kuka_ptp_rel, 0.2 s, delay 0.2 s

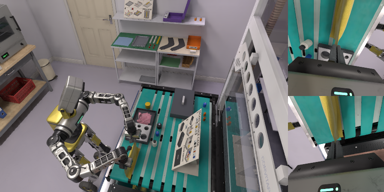R joints 93 35 -84 76 -90 98 -50, 533 -205 117, 0 0 -100, 100 1 0, 2. L joints 96 7 -88 63 -88 93 -33, 532 9 117, 6 0 -100, -100 -1 -6, 2. Torso joints 412. Base. Camera 848 -677 1370, -21 67 -71, 96 27 -4

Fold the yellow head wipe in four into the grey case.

R: PTP_REL {A1 -3.05, A2 3.93, A3 -0.89, A4 8.25, A5 -1.66, A6 -2.82, A7 4.21}
R: GRIP(5.0)
L: PTP_REL {A1 -2.59, A2 2.66, A3 -1.22, A4 8.07, A5 -1.32, A6 -2.24, A7 5.39}
L: GRIP(0.0)
